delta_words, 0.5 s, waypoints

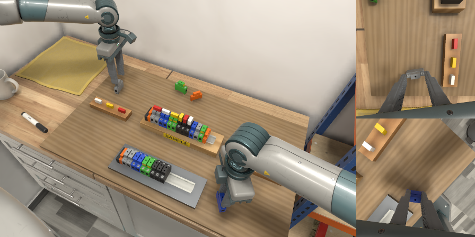R 152 670 278, 0 100 0, 10 0 -100, 25. L -209 658 751, -1 100 0, -29 0 -96, 44. Base. Camera 748, 3 77 64, 100 -4 0

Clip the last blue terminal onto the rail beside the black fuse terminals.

R left 123 up 51 away 64 cw 30 close 25 L left 1 down 1 away 1 tipaway 0 B500500500
